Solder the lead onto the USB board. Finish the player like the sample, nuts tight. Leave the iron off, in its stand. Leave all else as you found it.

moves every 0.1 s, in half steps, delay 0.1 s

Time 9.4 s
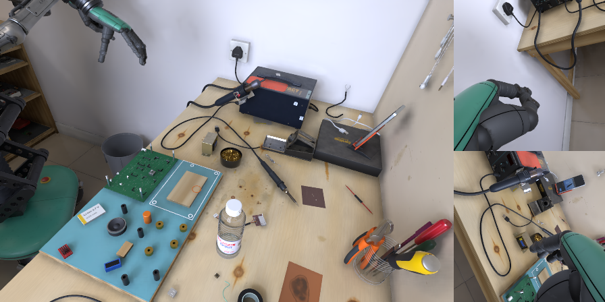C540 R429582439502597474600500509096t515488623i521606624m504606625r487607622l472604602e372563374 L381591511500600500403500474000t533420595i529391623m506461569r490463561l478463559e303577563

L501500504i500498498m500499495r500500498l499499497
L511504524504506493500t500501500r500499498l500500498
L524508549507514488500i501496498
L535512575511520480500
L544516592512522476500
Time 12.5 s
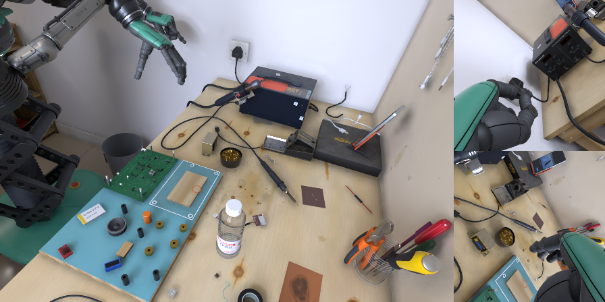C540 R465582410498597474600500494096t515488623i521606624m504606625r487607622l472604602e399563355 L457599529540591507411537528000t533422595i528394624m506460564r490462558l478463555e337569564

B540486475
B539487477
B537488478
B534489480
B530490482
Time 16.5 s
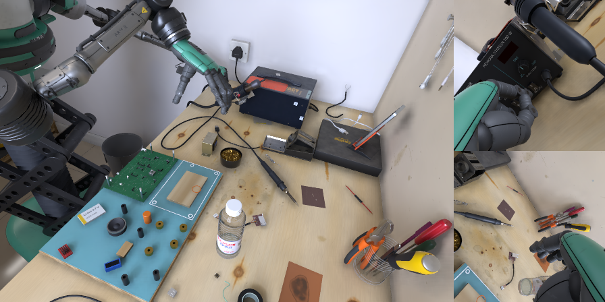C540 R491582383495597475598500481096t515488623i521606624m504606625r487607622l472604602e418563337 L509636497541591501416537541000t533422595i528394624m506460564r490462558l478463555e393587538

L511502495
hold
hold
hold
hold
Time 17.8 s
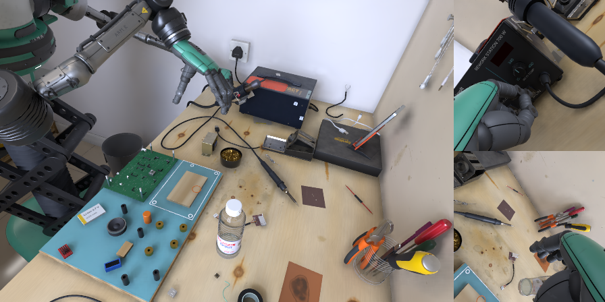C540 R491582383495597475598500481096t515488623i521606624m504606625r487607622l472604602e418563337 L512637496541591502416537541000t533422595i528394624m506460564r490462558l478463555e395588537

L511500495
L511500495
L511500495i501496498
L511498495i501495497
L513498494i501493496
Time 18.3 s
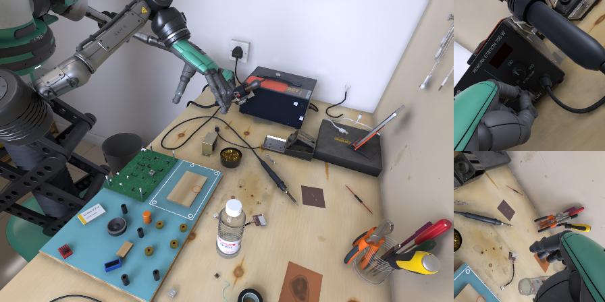C540 R491582383495597475598500482096t515488623i521606624m504606625r487607622l472604602e418563337 L514638495541591502417537541000t533422595i528398625m506460564r490462558l478463555e397588535

L515498494i501491495
L517498493i501489494
Li501487492
L507498496i501484491
L500498500i501484493
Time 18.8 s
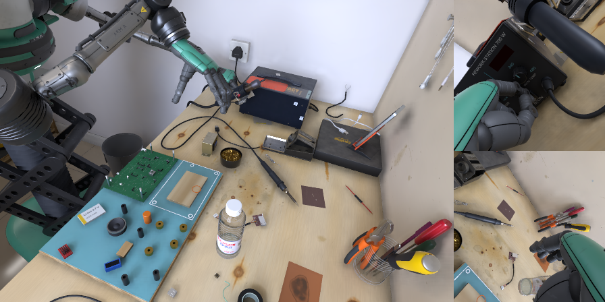C540 R491582383495597475598500482096t515488623i521606624m504606625r487607622l472604602e418563337 L516637494541591502417537541000t533422595i528402623m506460564r490462558l478463555e399588534

L496494501i502480492
L494492500i502481493
L491492498i502481493
L492490500i503482492
L492490500i503488495
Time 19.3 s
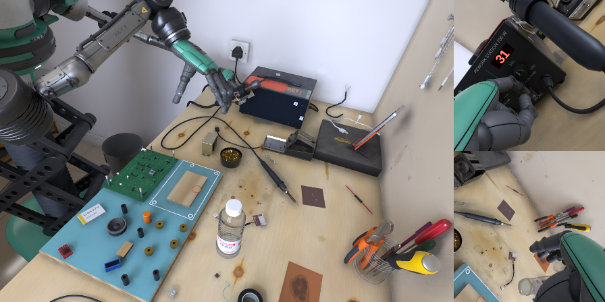C540 R491582383495597475598500481096t515488623i521606624m504606625r487607622l472604602e418563337 L514637496541591502416536541000t533422595i528385617m506460564r490462558l478463555e397587536

L491492498i503494498
L490494501i502497500
L488494501i502499501
L486494502500502500500i502503502
L488494501
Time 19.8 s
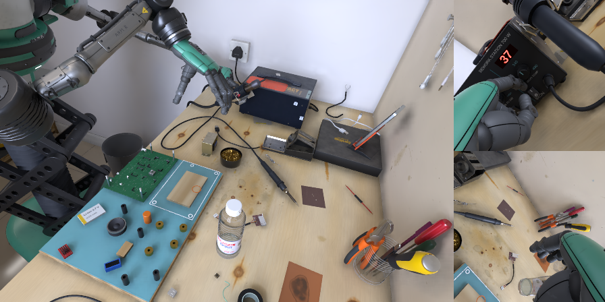C540 R491582383495597475598500481096t515488623i521606624m504606625r487607622l472604602e418563337 L511636496541591501416536541000t533422595i529381617m506460564r490462558l478463555e394587538

L492494502i502503501
L496498501i499505503
Li498506503
Li498505503
hold
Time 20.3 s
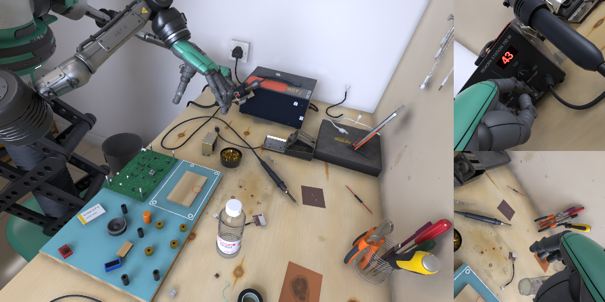C540 R491582383495597475598500481096t515488623i521606624m504606625r487607622l472604602e418563337 L510635496541591501417537541000t533422595i529389621m506460564r490462558l478463555e394586539

Ri499500500m500495500r500499500
Ri497500500m500471496r500482501l500495503 Li500501500
Ri495500500m501447477r501452490l503467506
Rm502448460r502438461l507440489
Ri497500500m502470456r502457450l507444460
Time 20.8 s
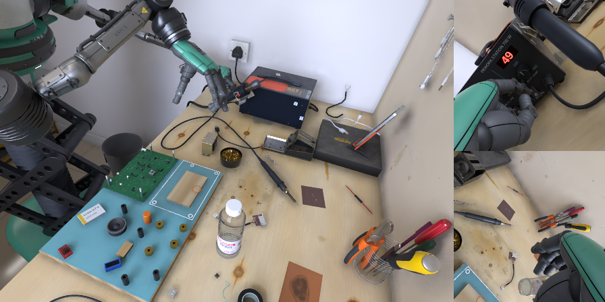C540 R491582383495597475598500481080t515488623i517605624m505562612r488570617l474582609e418563337 L510635496541591501417537541000t533422595i529390621m506460564r490462558l478463555e394586539

Rr501483462l502472455
Rm500499489l501495472
Rm500499497r501500496
R501500502500498500500t500502501i500494502r501501495l501500496 L498496501
R512514507504490501500t500507501i500488501 L483480507
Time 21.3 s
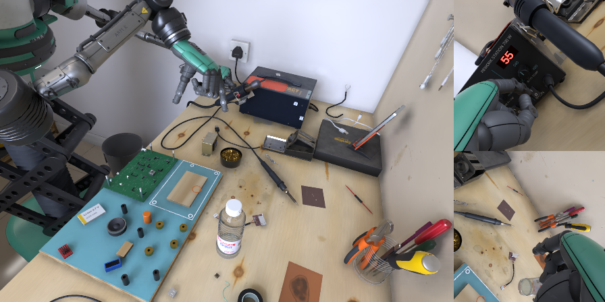C540 R491582383495597475598500482071t515488623i515604624m506544575r490540570l479539562e418563337 L510635496541591501417537541000t533422595i529390621m506460564r490462558l478463555e394586539

R525530516509478502500t500512501i500486501 L466458512
R535542521511468501500t500514501i500489500l500500499 L463430510
R540544524513464501500i500490500 L471406502
R544546523513462503500i500488500 L486392494e495452528
R544548523515462502500t500503498i500489500 L495388489
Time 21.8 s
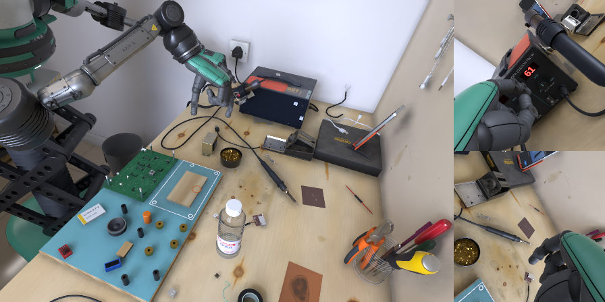C540 R500592389498598483600503508044t515504625i515583626m506543575r491540567l479539560e418568338 L503617498541591501417537541000t533422595i529390621m506460564r490462558l478463555e388578547

R544548525515462500500t500508499i500489500 L501388487
R544548525515462500500t500511500i500488500 L500386485
R542548526513462501500t500512500i500488500 L497388482
R542548526513464501500t500511500i500494500 L493394475500502500500
R542544524515466500500t500510500i500496500 L488412466503504495500
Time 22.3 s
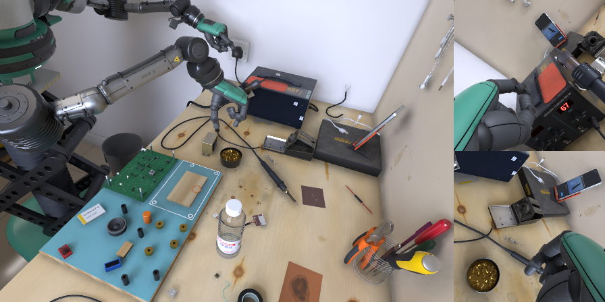C540 R511604396500600494592503540021t515518624i515566626m506543575r491540567l479539560e419572343 L503589494541591501417537541000t533422595i529390621m506460564r490462558l478463555e393571547

R537538521513470501500t500510500 L483436461506508490500
R522524513508480500500t500503499i500493498m500500499r500500499 L481458460512514482500
R508508506t501516495i503481493m500500497r500500497l500501498 L479470462516518477500
Rt500503500i500501500m500501500r499500500l500501500 L476480459520522474500
Rt500506499i500497499m500501500r499500500l500500499 L473486456519522472500
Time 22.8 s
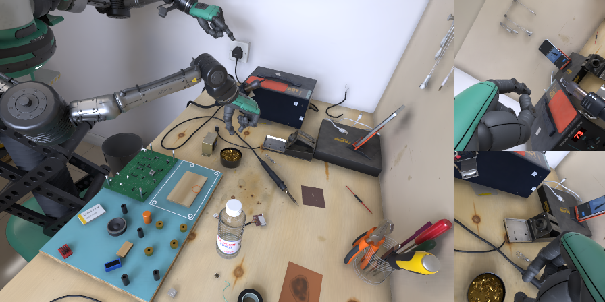C540 R516610399500600500585500553000t516533622i517554622m506543573r490540565l479540559e421573348 L499577484555583505429543555000t533422595i529390621m506460564r490462558l478463555e393569548

Rt501514496i501490496m500500498r500500498l500500498 L472492452517522472500
Rt500496501i499505501m500500501r500500501l500499501 L471496448518522474500
Rt499493502i498511503r500500501l500500501 L473496447520522474500
Rt499491503m500500502 L470496446519522472500
L470498446519522472500
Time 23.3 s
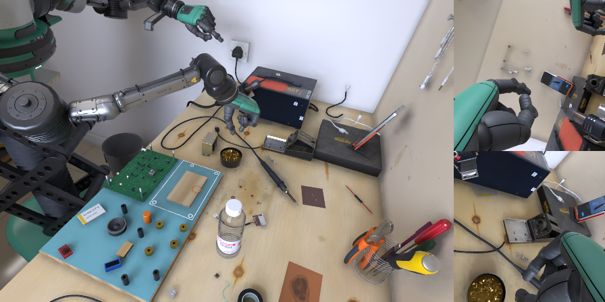C540 R516610399500600500585500553008t515530624i515562625m506544574r490540566l478539559e421573348 L493575471574567505453547575000t533422595i529390621m506460564r490462558l478463555e391571548

L471498448517522472500
L471496448518522474500
L471498448520522474500
L473496447519522472500
L473498449517522472500
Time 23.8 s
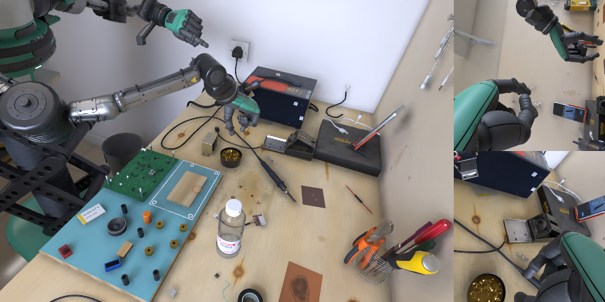C540 R516610399500600500585500553010t515529624i515563625m506544574r490540566l478539559e421573348 L486573457589546499479541589000t533422595i529390621m506460564r490462558l478463555e391575547

L474498451518520474500
L476498457516518477500
L484498471510512485500
hold
hold
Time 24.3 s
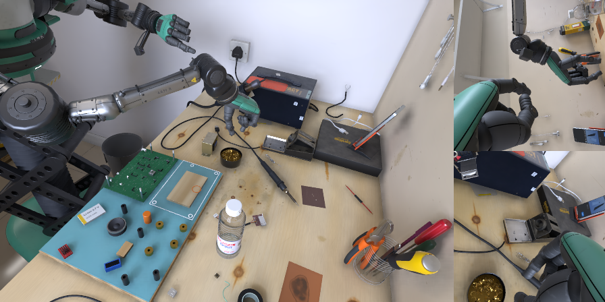C540 R516610399500600500585500553010t515529624i515563625m506544574r490540566l478539559e421573348 L482572448594532492497533594000t533422595i529390621m506460564r490462558l478463555e392577546

hold
B501499501
B507496504
B515491510
B524487515
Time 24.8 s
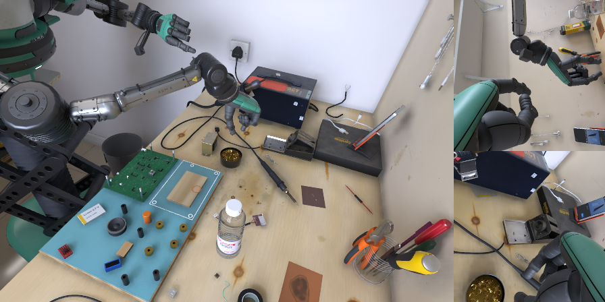C540 R518609400500600500584500554010t515529624i515563625m506544574r490540566l478539559e425573347 L483572449595532493496533594000t533422595i529390621m506460564r490462558l478463555e393577545

B530483519
R506504498 B534480521
B536479523
B535480522
L498498501 B532482521
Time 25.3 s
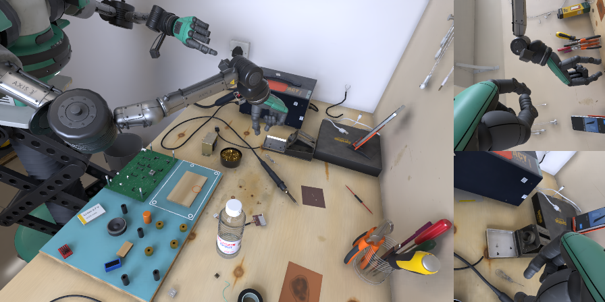C540 R537610402500600500580500560010t515529624i515563625m506544574r490540566l478539559e448573344 L499572448595532500489533594000t533422595i529390621m506460564r490462558l478463555e401577538

B527485517
B521488513
B512493507
hold
hold
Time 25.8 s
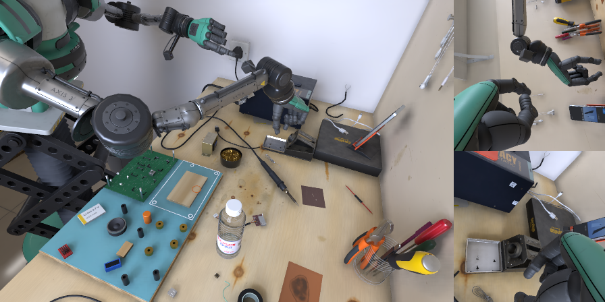C540 R548610404499600500578500563010t515529624i515563625m506544574r490540566l478539559e460573343 L508573449594533504485533593000t533422595i529390621m506460564r490462558l478463555e406577535

hold
hold
hold
hold
hold
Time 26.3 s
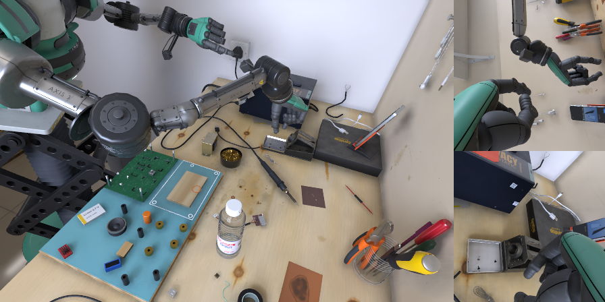C540 R547610405500600500578500563010t515529624i515563625m506544574r490540566l478539559e460573343 L507572449594533504485533593000t533422595i529390621m506460564r490462558l478463555e406577535

hold
hold
hold
R500520500
R500542500
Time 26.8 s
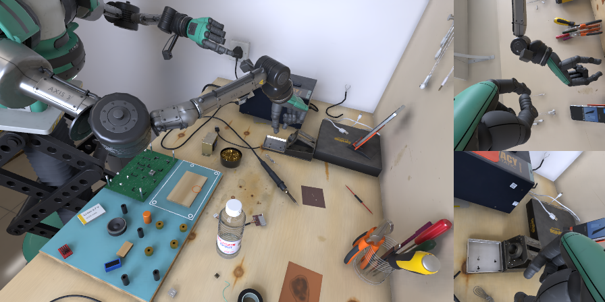C540 R547610405500600500578500563010t515529624i515563625m506544574r490540566l478539559e460573343 L507572449595532504485533593000t533422595i529390621m506460564r490462558l478463555e406577535

R498566501
R498574501
R498572499
R498554499
R499528498
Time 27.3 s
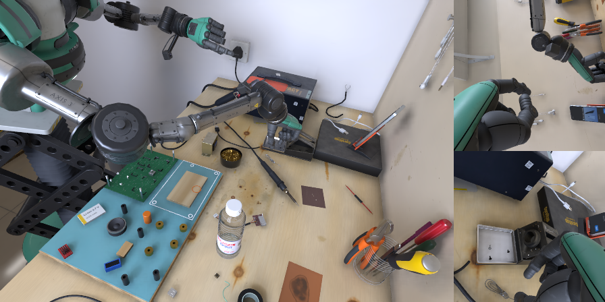C540 R547627405500600500578500563010t515529624i515563625m506544574r490540566l478539559e457580344 L507572449594533504485533593000t533422595i529390621m506460564r490462558l478463555e406577535

hold
R500500500
hold
R498502501
R499518502
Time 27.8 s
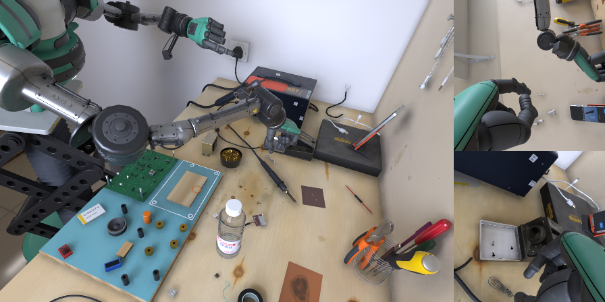C540 R547628405500600500578500563010t515529624i515563625m506544574r490540566l478539559e457580345 L507572449595532504485533593000t533422595i529390621m506460564r490462558l478463555e406577535

R499536502500498500500
R497546503
R499542502
R498528501
hold
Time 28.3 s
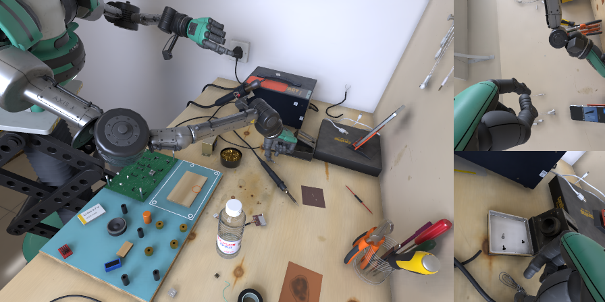C540 R546638405500600500577500563010t515529624i515563625m506544574r490540566l478539559e456583347 L507572449594532504485533593000t533422595i529390621m506460564r490462558l478463555e406577535

hold
hold
hold
hold
R500502500
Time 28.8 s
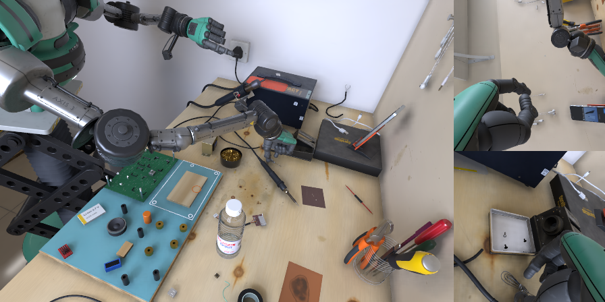C540 R546638405500600500577500563010t515529624i515563625m506544574r490540566l478539559e456583347 L507572449595532504485533593000t533422595i529390621m506460564r490462558l478463555e406577535

R500506500
R500510500
R500510500
R500500500
hold
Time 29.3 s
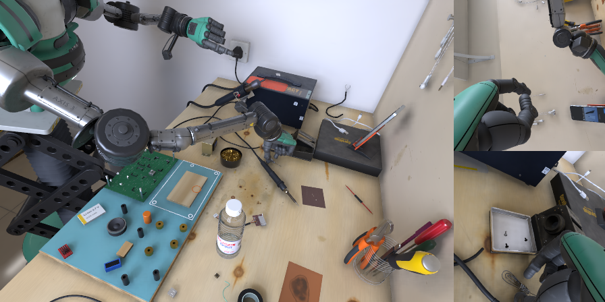C540 R546639405500600500577500563010t515529624i515563625m506544574r490540566l478539559e456584347 L507572449595532504485533593000t533422595i529390621m506460564r490462558l478463555e406577535

R500500500
hold
hold
hold
Rt500502500
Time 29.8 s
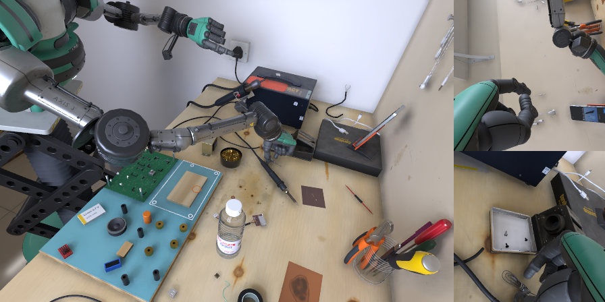C540 R546639405500600500577500563010t515529624i515563625m506544574r490540566l478539559e456584347 L507572449595532504485533593000t533422595i529390621m506460564r490462558l478463555e406577535

Rt500506500i500497501
hold
Rt500506500i501495500
Rt500505500i501493500
Rt500505500i501493500
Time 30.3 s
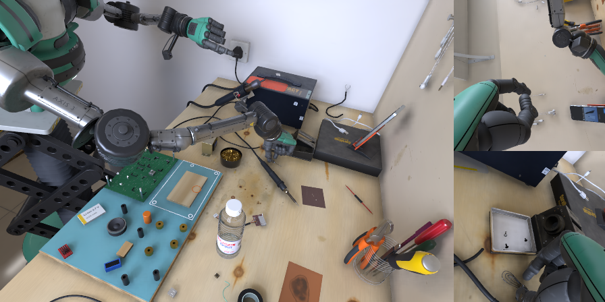C540 R546639406500600500577500563002t515535625i516560626m506544574r490540566l478539559e456584347 L507572449595532504485533593000t533422595i529390621m506460564r490462558l478463555e406577535

Rt500505500i501493500
Ri501495499
Rt500504498i501492497m500500499
Rt501507497i502490496m500500497r500500497l501500498
R499500498
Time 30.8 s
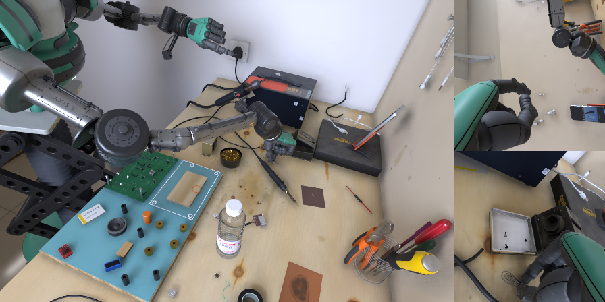C540 R546638406500600500577500563000t515540624i517552625m506544573r490540565l478539559e456584347 L507572449595532504485533593000t533422595i529390621m506460564r490462558l478463555e406577535

Rt500508498i501492498m500500497r500500497l501500497
Rm500500497r500500497
Ri501492497m500500497l501500498
R500502500t501508497m500500497r500500497l500501498
Rt501509497i501492497m500500497l500500498
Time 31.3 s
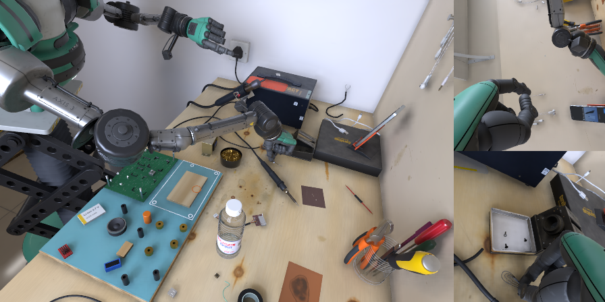C540 R546638405500600500577500563000t515541624i517551625m506544568r490540561l479540555e456583347 L507572449595532504485533593000t533422595i529390621m506460564r490462558l478463555e406577535

Rm500500497r500501497l500500498
R500500500m500500497l500501498
R500494500m500500497r500501498l500501498
R500488500m500501498r500501498
R500478500m500501498l500501499
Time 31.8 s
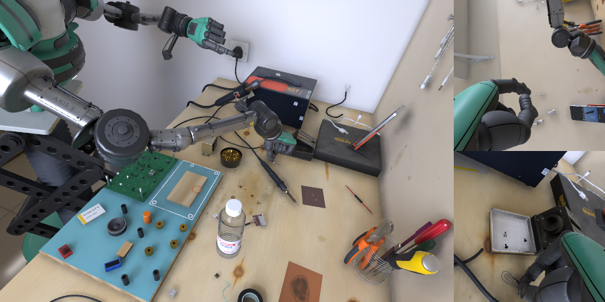C540 R546638405500600500577500563000t515541624i517551625m506544564r490541557l478541552e456583347 L507572449595532504485533593000t533422595i529390621m506460564r490462558l478463555e406577535

R500470500r500501499l500501499
R500464500r499501499
R500464500r499501499
R498474499r500501499
hold
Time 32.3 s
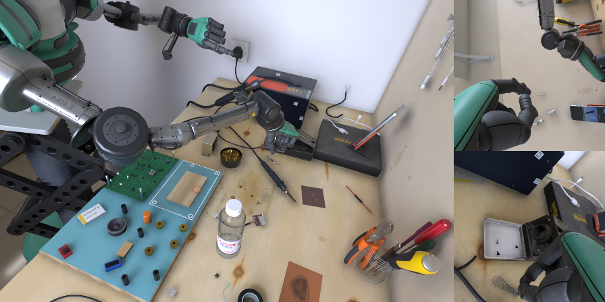C540 R546630405500600500577500563000t515541624i517551625m506545562r490542556l478542551e457581345 L507572449595532504485533593000t533422595i529390621m506460564r490462558l478463555e406577535

R500498500t501504499i501496499m500500501r500501500
Rt501503499m500499503r500500502l501499502
Ri501496499
R495500495492504494500t500500499i500499499m500499503l501499502
R487502491480510487500t500492500i499509501m500499505r500499502l501499504
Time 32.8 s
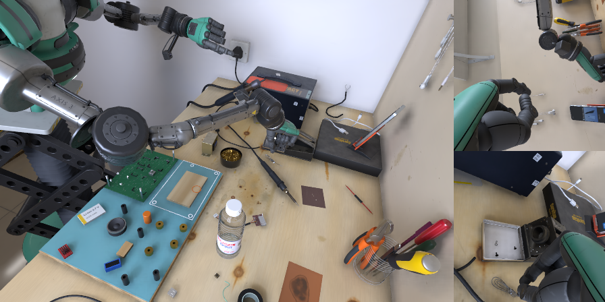C540 R546630405501600498578500563000t515539624i517551626m506544566r490543558l479541553e457581344 L507572450595532504485533593000t533422595i529390621m506460564r490462558l478463555e406577535

R480502487472512483500t500485500i498521501m500499507r500498507l500499503
R479504485470514481500t500485500i498521500m500500506r500497505
R479504485469514479500t500490500i499513498m500501505r500498504l500500502
R479504485467516480500m500500502r500500502
R480506487467516480500m500500501r500500502l500500502
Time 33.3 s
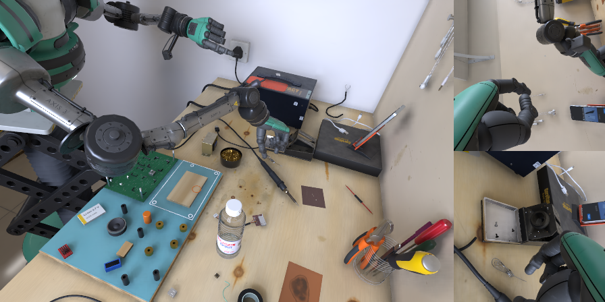C540 R542630400516595472585501553019t515523624i515571625m506544574r490540564l479540557e454583340 L507572449595532504485533593000t533422595i529390621m506460564r490462558l478463555e406577535

R482508486467514480500l500500502
R487518489475510486500r500500501
R494528493488506493500
R498536499
R498536501l500499501
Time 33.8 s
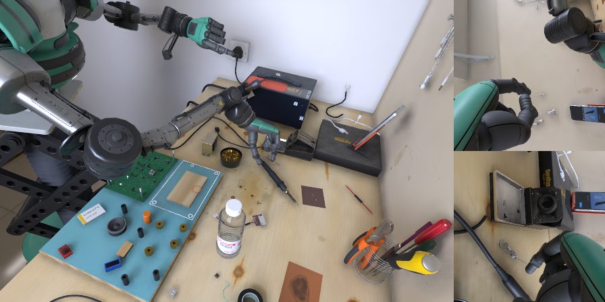C540 R539635398523587456589500545020t515523624i515571625m506543574r490540566l478540559e453586341 L507572449595532504485533593000t533422595i529390621m506460564r490462558l478463555e406577535

R500526500
R499512498
Rl501500500
hold
R500500500t500504499i500496499
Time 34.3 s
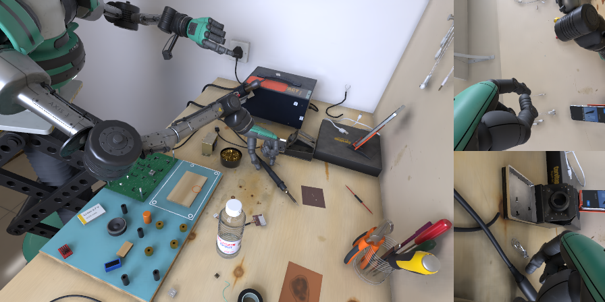C540 R539639397523587456589500546019t515523624i515571625m506543574r490540566l479539560e452587342 L507572449595532504485533593000t533422595i529390621m506460564r490462558l478463555e406577535

Rt501509498i501492498m500500497r500500498l500500498
Rt501511498i501489498r500500497
Rt501509498m500500497r500500497l501500497
Rt501509498i501491498m500500497r500500497
Rt501510498i501491498m500500497r500500497l501501497
